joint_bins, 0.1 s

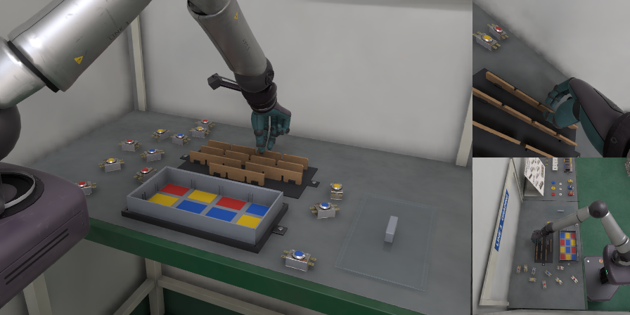R joints 40 54 25 85 -20 10 -9, 649 -196 43, 0 1 -100, 100 -5 0, 14, tips 15 32 124, 23 62 125, 6 61 125, -10 40 66, -22 39 60. Torso joints 691. Camera -325 -510 501, 84 33 -43, 37 -93 0

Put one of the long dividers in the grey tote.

128 128 128 128 128 127 128 38 128 128 128 128 128 128 128 128 128 128 128 128 128 128 128 128
